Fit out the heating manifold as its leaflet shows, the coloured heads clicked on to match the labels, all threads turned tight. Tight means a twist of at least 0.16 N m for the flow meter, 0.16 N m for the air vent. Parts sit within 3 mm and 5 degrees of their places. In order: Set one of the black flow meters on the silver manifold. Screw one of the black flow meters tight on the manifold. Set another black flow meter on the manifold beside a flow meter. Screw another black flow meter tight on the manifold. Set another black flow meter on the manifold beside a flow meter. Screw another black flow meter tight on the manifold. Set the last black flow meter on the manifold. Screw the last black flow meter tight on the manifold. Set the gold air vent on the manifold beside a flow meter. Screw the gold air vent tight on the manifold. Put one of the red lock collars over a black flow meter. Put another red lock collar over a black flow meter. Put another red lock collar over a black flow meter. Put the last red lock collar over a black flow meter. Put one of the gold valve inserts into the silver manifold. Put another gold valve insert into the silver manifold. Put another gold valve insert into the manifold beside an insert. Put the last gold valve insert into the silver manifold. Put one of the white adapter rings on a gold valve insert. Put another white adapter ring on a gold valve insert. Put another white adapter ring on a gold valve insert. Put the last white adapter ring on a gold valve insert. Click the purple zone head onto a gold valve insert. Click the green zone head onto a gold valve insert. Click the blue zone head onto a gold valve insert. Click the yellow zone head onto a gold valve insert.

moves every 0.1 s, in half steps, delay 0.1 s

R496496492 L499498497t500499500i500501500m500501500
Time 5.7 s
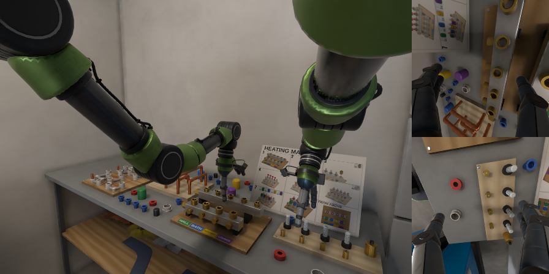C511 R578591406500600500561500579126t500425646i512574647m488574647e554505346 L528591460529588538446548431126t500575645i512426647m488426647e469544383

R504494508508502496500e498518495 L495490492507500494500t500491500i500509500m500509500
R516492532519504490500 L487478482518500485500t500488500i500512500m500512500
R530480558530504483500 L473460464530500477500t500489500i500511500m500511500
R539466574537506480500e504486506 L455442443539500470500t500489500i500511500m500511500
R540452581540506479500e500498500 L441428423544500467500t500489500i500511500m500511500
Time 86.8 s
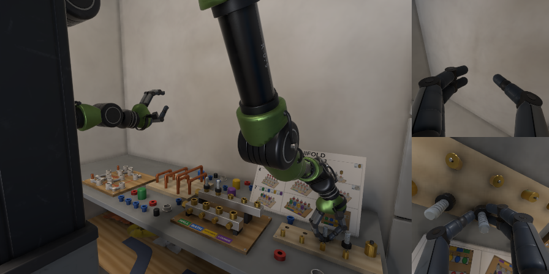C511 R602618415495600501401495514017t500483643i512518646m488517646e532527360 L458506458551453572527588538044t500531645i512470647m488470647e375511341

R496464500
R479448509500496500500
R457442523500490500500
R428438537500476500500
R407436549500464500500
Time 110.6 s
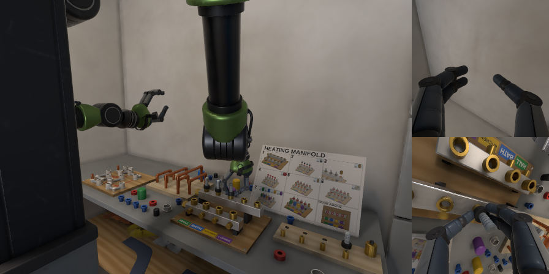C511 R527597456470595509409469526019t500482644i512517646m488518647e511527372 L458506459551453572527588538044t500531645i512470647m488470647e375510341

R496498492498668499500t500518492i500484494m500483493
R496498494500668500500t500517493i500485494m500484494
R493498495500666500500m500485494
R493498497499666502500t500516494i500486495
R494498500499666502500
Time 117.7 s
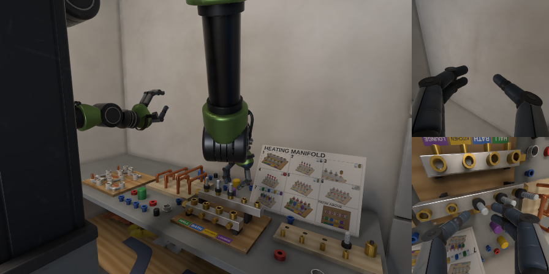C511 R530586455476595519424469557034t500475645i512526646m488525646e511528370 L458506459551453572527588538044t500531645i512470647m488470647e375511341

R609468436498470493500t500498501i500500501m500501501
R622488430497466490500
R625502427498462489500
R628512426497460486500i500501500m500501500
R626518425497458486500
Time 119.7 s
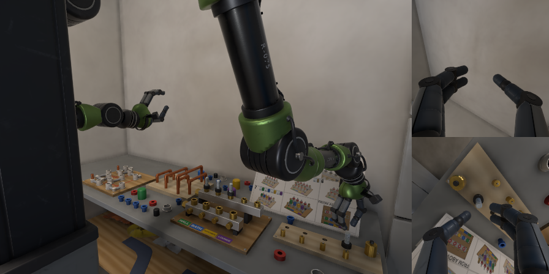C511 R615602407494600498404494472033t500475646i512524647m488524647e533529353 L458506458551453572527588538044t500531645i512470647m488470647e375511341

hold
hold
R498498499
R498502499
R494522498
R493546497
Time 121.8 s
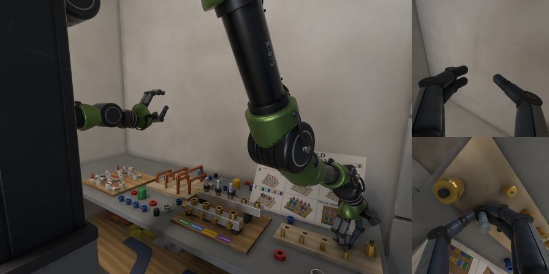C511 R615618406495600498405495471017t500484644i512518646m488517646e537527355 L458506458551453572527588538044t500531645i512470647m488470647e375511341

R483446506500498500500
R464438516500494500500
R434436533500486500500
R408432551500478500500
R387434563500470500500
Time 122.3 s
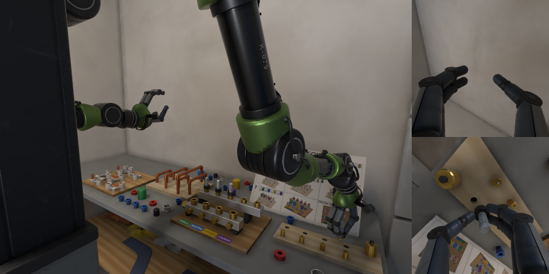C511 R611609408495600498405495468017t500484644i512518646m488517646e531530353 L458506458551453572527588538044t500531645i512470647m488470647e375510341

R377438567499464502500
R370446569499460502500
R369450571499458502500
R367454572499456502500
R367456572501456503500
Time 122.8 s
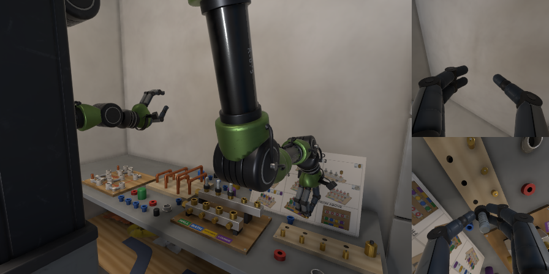C511 R588598421496600496415495447017t500484644i512518646m488517646e519534349 L458506459551453572527588538044t500531645i512470647m488470647e375511341

R365462571499454504500
R366464574499456504500
R364468573499456502500
R364472573501458503500
R369482571501462503500
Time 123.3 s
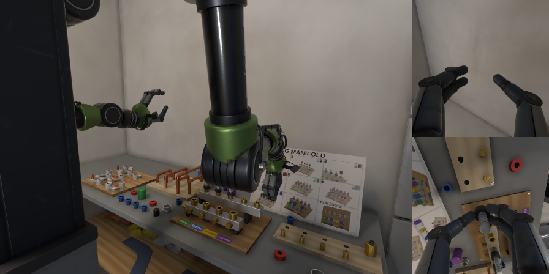C511 R562591436497600494434493425017t500484644i512518646m488517646e513534349 L458506458551453572527588538044t500531645i512470647m488470647e375511341

R378490565501468503500
R402504551499476502500
R431512536499484502500
R460512521499490502500
hold
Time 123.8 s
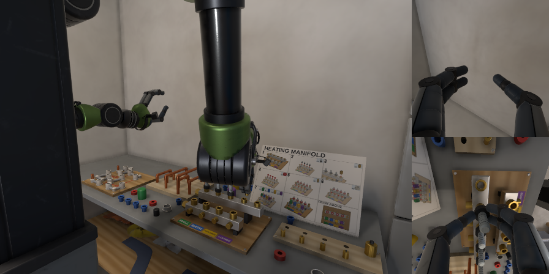C511 R540590448497600493452493413017t500484644i512518646m488517646e509534353 L458506459551453572527588538044t500531645i512470647m488470647e375511341

R493504502
hold
R499500497502500501500
hold
hold
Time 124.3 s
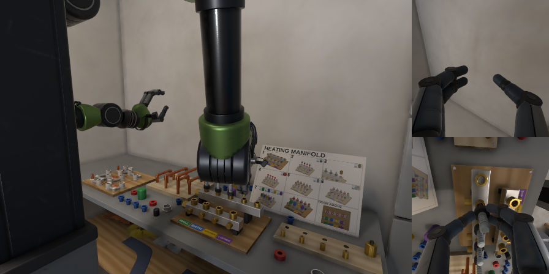C511 R538591449497600493453492412017t500484644i512518646m488517646e509534354 L458506459551453572527588538044t500531645i512470647m488470647e375511341

R501506498500500500500
R501516498498500499500
R501522498
R501524498498500499500
R501522498t500528486i500474488
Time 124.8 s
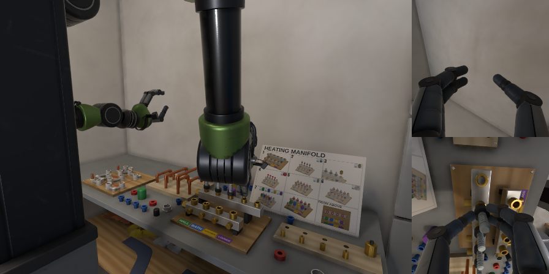C511 R538592449497600493453492412017t500484644i512518646m488517646e509534354 L458506459551453572527588538044t500531645i512470647m488470647e375511341

R501520498
hold
hold
hold
hold
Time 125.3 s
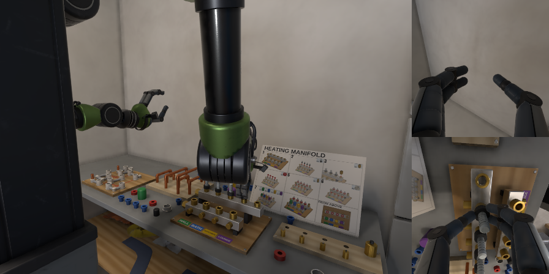C511 R539596449497600493453492412017t500484644i512518646m488518646e509534354 L458506458551453572527588538044t500531645i512470647m488470647e375511341

hold
R501504498500544500500
R501504496499590502500t500527487
R504504495500628500500
R504502495500644500500
R503502493499652497500
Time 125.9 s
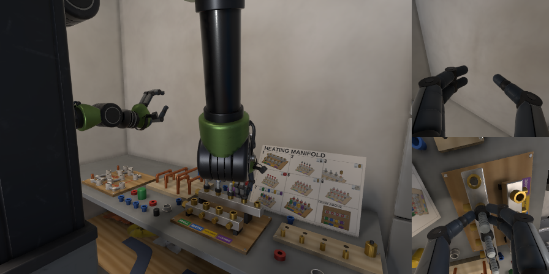C511 R539596449493600494427491433017t500484644i512518646m488517646e509533357 L458506458551453572527588538044t500531645i512470647m488470647e375511341

R503502493499654497500
R501502492499654497500
R501502492499654497500
R499500491498654499500
R498500493498648499500t500521491i500481492m500481492
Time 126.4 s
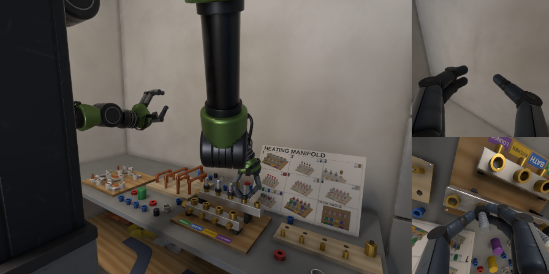C511 R539596448491600502404491525017t500483644i512518646m488517646e510529367 L458506458551453572527588538044t500531645i512470647m488470647e375511341

R498500493496616499500t500507498i500493498m500493498
Rt500499500i500501500m500501500
R501502498498496499500t500498500i500502500m500502500
R500502500500430500500t500497500i500503500m500503500
R500502500502380501500t500496500i500503500m500504500
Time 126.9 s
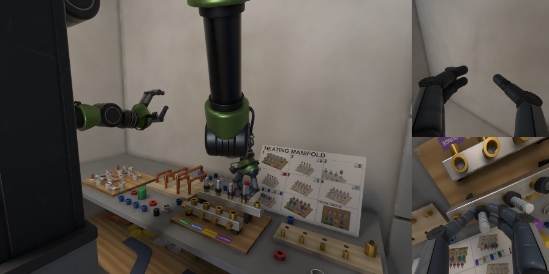C511 R539596447495600506440492579021t500481644i512520646m488519646e513525374 L458506459551453572527588538044t500531645i512470647m488470647e375511341

R500500500503356503500t500494500i500505500m500505500
R503498499502346505500t500493500i500504500
R504498501502344507500t500502501i500496500m500496500
R504498501501344509500t500503501i500496500m500496500
R501498503499344508500
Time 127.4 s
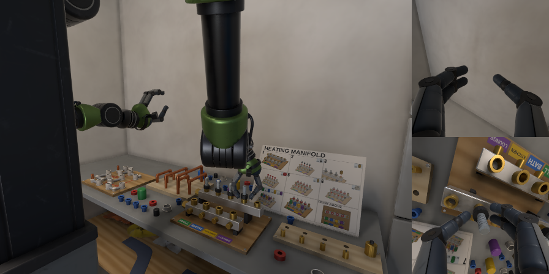C511 R539596448487599499401487503032t500474645i512524646m488524646e510530365 L458506458551453572527588538044t500531645i512470647m488470647e375511341

R500498504499344508500t500504500i500496500m500496500
R500498504498352506500t500504499i500498500m500498500
R500498504500398504500t500514495i500491497m500491497
R502498501501456503500t500524488i500483493m500483493
R501498496502532501500t500530484i500477490m500477490
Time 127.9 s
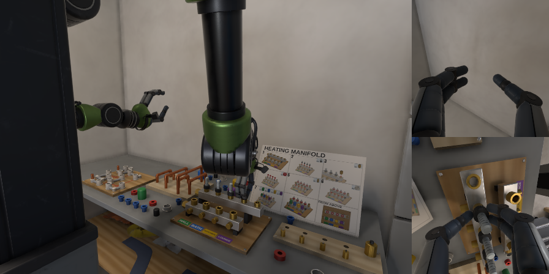C511 R539596448489598484443481420021t500480645i512519646m488518646e511532360 L458506459551453572527588538044t500531645i512470647m488470647e375511341

R502498494500592500500t500523489i500482492m500481492
R503496493500630500500t500521491i500483494m500482493
R503496491500650500500t500524489i500480492m500480492
R502496490499656497500t500527486i500478491m500478490
R502498490499660497500t500529485i500477490m500476489
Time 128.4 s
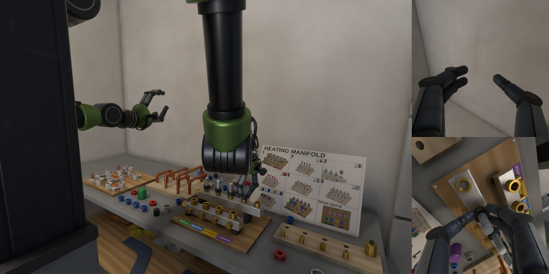C511 R539596448482598492412480457018t500482644i512517645m488517646e511531362 L458506459551453572527588538044t500531645i512470647m488470647e375510341

R499498491499660497500t500528485i500478490
R499496491498662499500m500477490
R496496492498660499500t500528486
R496496492496654499500t500521490i500483493m500482493
R496496492496620499500t500507497i500494498m500494498
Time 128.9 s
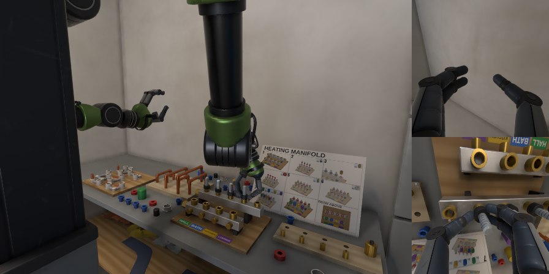C511 R539596447484598512419480555018t500482644i512517645m488517646e512529367 L458506458551453572527588538044t500531645i512470647m488470647e375510341

R498496495496574499500t500499500i500501500m500501500
R501496496498502499500t500498500i500502500m500502500
R503498499498438499500t500497500i500503500m500503500
R504498500500394500500t500497500i500503500m500503500
R504498500500372500500i500503500
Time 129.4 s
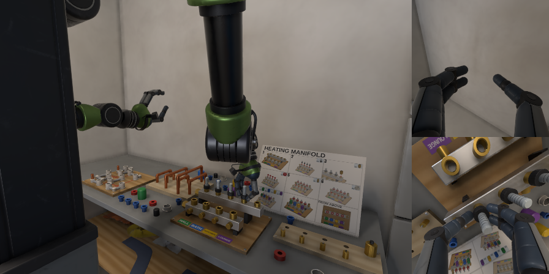C511 R539596447491598517451481585023t500479644i512519646m488519646e513528370 L458506459551453572527588538044t500531645i512470647m488470647e375511341

R504498501500364500500i500503500m500503500
R503498503501360498500t500498500i500503500m500503500
R501500503501360498500t500497501i500503500m500503500
R501500503501360498500t500501502i500497501m500497501
R501498503501360498500t500502501
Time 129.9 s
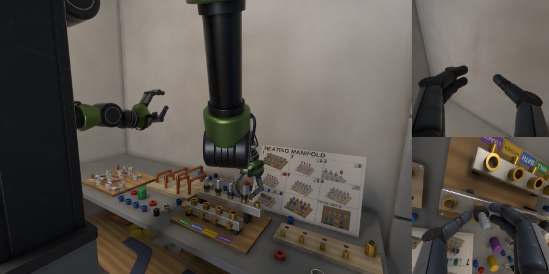C511 R539596448480598504404480519030t500476644i512523646m488523646e512530365 L458506459551453572527588538044t500531645i512470647m488470647e375511341

R499498502501360498500t500504500
R499498502503360499500t500505500i500495500m500495500
R499498502503368499500t500508498i500494498m500494498
R499498502503402499500t500518493i500486495m500486495
R499498502503442499500t500527486i500480491m500479491
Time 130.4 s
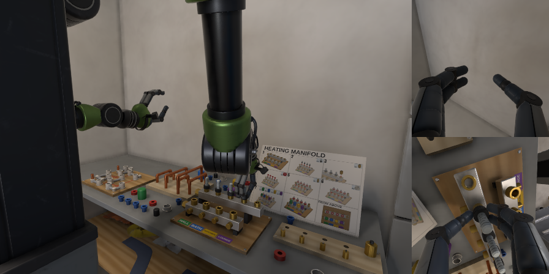C511 R539596448486598485434480428022t500479646i512519647m488518647e511531361 L458506459551453572527588538044t500531645i512470647m488470647e375511341

Rt500524488i500482493m500481492
Rt500523489i500481493m500480492
Ri500481492m500479491
Rt500524489i500480492
Rt500523489
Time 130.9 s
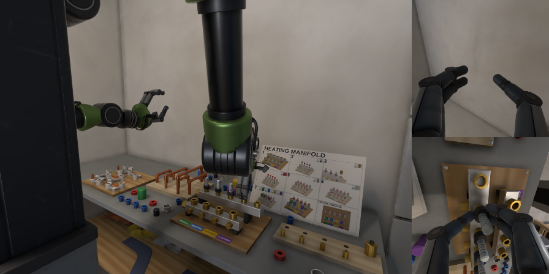C511 R539597449491598483454481413018t500482644i512517646m488518646e511532360 L458506459551453572527588538044t500531645i512470647m488470647e375511341

R501496498503508499500
R501496498503522499500
R501496496500560500500
R502496494500602500500
R503496493500634500500
R503496493500650500500
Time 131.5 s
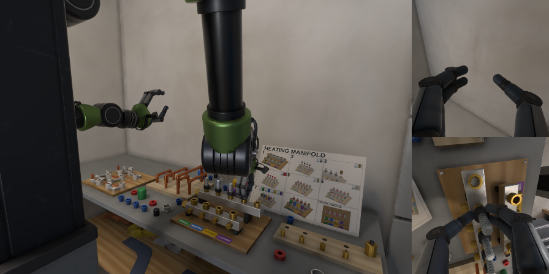C511 R539597448487598486434481427018t500482644i512517646m488517646e511532361 L458506459551453572527588538044t500531645i512470647m488470647e375511341

R503496493501656498500i500482493m500480492
R501496492499658497500
R499496491499658497500
R499496491498658499500
R499496491498658499500
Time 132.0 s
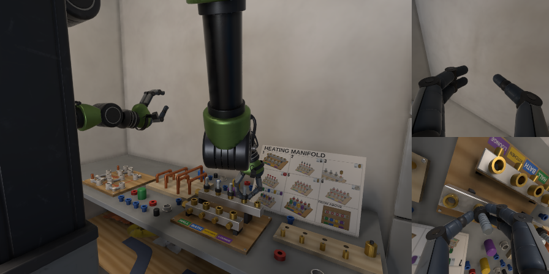C511 R539597448481598504404480518018t500482644i512517646m488517646e512530365 L458506459551453572527588538044t500531645i512470647m488470647e375510341

R496496492498652499500t500517493i500486495m500485494
R498496493496620499500t500506498i500495498m500495498
Rt500499500i500501500m500501500
R501496496498500499500t500498500i500502500m500502500
R504498500500436500500t500497500i500503500m500503500
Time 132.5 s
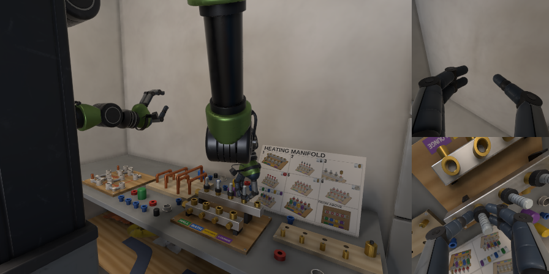C511 R538596447491598517454481587020t500481644i512518646m488519646e513527370 L458506459551453572527588538044t500531645i512470647m488470647e375510341

R504498500500392500500t500496500i500504500m500503500
R504500500500372500500t500494500i500506500m500505500
R504500501500364500500t500496501
R503498503501360498500
R501498503501360498500t500499501
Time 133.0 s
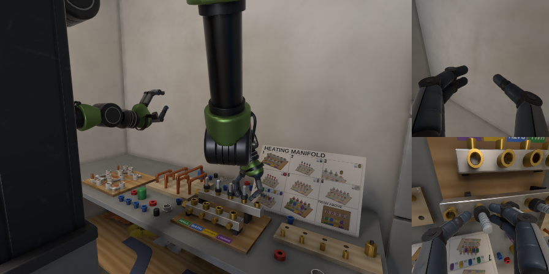C511 R539596448482598509413480545032t500475645i512524646m488524646e512529368 L458506459551453572527588538044t500531645i512470647m488470647e375511341

R499498502501360498500t500503500i500496500m500496500
R499498502501360498500t500504500
R499498502503360499500t500505500m500495500
R499498502503360499500t500504500i500496500m500495500
R499498502503368499500t500504500i500496500
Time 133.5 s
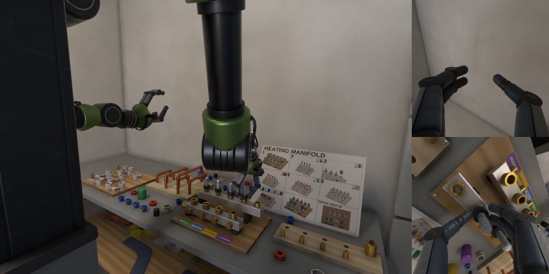C511 R539596448481598492408480465028t500477645i512522646m488522646e511531362 L458506459551453572527588538044t500531645i512470647m488470647e375511341

R499498502503410497500t500503499i500499499m500499499
R502498501503464499500t500513495i500492497m500491497
R501498498503536499500t500524488i500483493m500482492
R502498494500592500500t500529484i500477490m500476489
R503498493500630500500m500476489
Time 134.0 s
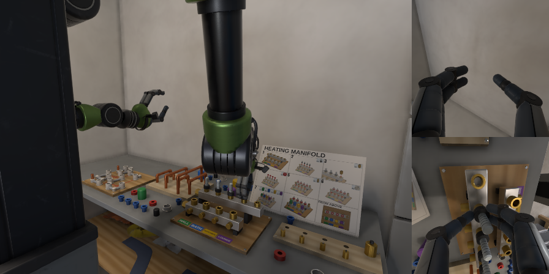C511 R539596448489598484444481419019t500482644i512518645m488518646e511532360 L458506459551453572527588538044t500531645i512470647m488470647e375511341

R503498493500648500500t500528485i500478491m500475489
R501496492501656498500
R501496492499660497500
R499496491499660497500
R499496491499660497500
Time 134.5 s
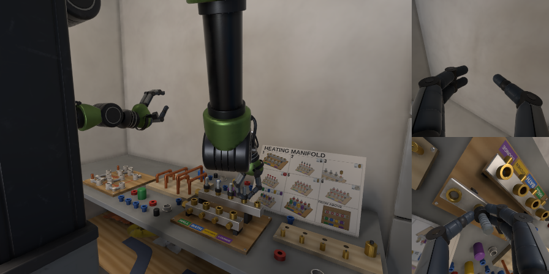C511 R539597448480598497403480486017t500483643i512516645m488518646e511530364 L458506459551453572527588538044t500531645i512470647m488470647e375510341

R496496492498660499500
R496496492498654499500t500521490i500484493m500481492
R498496493496620499500t500508497i500494498m500493498
R500496496496574499500t500499500i500501500m500501500
R503496497498502499500t500498500i500502500m500502500
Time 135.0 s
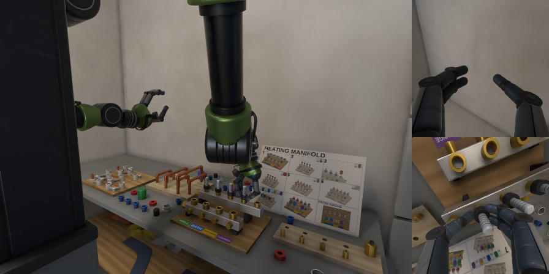C511 R539597447488598516439480577018t500482643i512517645m488518646e513528369 L458506458551453572527588538044t500531645i512470647m488470647e375511341

R504498500500438500500t500497500i500503500m500503500
R506498500500394500500t500497500i500503500m500503500
R504498501500372500500
R504498501498364499500t500499500
R502498501501360498500i500502500m500502500
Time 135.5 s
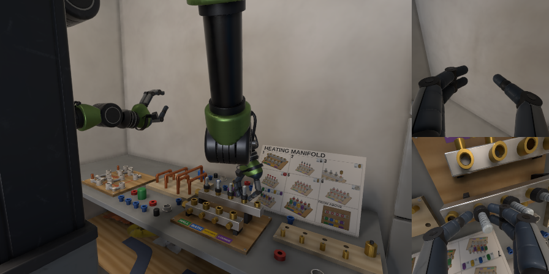C511 R539596448486598513428481567026t500478644i512521646m488522646e513528368 L458506459551453572527588538044t500531645i512470647m488470647e375511341

R501498503501360498500t500498501i500503501m500502500
R499498502501360498500t500501502i500498501m500497501
R501498503501360498500
R499500502501360498500t500503501i500496500m500496500
R499498502503360499500t500501500i500499500m500499500
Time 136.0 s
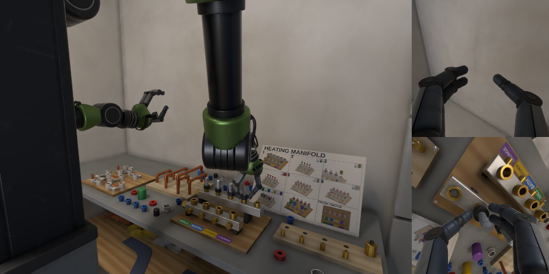C511 R539596448481598494406480474027t500478646i512521647m488522647e511530364 L458506459551453572527588538044t500531645i512470647m488470647e375511341

R499498504503366499500t500509497i500493498m500493498
R499498502503402499500t500520492i500486495m500485495
R499498502503442499500t500529485i500478491m500477490
Ri500479491m500478490
Rt500525488i500480492
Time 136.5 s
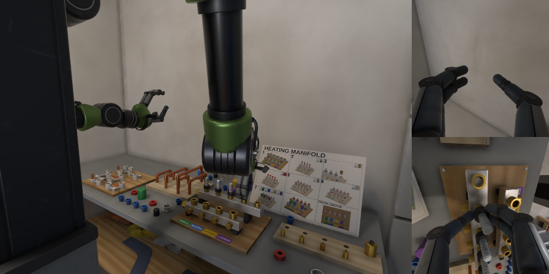C511 R539597449490598483450480415018t500482644i512517646m488518646e511532360 L458506459551453572527588538044t500531645i512470647m488470647e375511341

Rm500478491
Rt500524489
Rt500523489i500481492m500479491
R501496498502508501500
R501496498502522501500
R501496496500560500500
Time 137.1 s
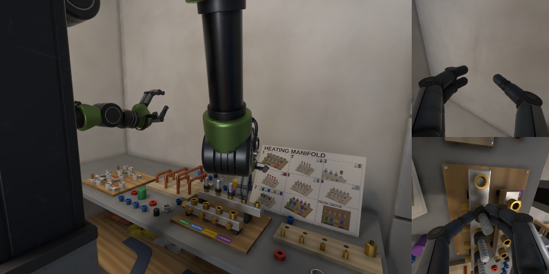C511 R539597449491598483453481414018t500483644i512517646m488518646e512532360 L458506459551453572527588538044t500531645i512470647m488470647e375511341

R502496494500602500500
R503498493500634500500
R503498493501650498500
R501496492499656497500
R501496492499658497500
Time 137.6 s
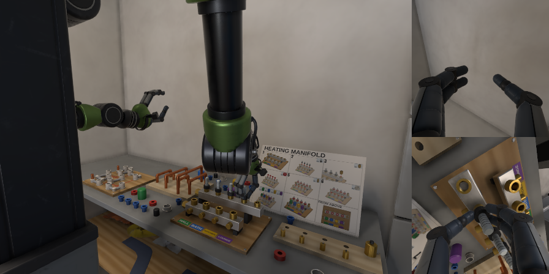C511 R539597448482598492412480457018t500482644i512517645m488518646e511531362 L458506459551453572527588538044t500531645i512470647m488470647e375511341

R499498491499658497500
R499498491498658499500
R498496493498658499500
R498496493498652499500t500517493i500486495m500484494
R498496493496620499500t500506498i500495499m500494499
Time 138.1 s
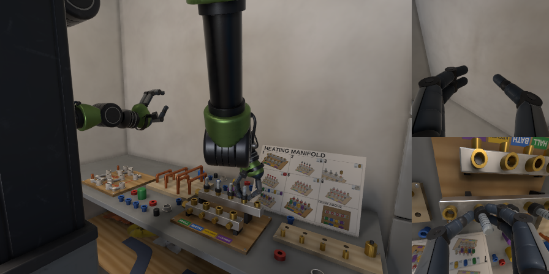C511 R539597447484598512419480555018t500483644i512517645m488518646e512529367 L458506458551453572527588538044t500531645i512470647m488470647e375511341

R500496496t500499500i500501500m500501500
R503498497497502501500t500498500i500502500m500502500
R504498500499438502500t500497500i500503500m500503500
R506498500499394502500t500497500i500504500m500504500
R504498501500370500500t500495500i500505500m500505500
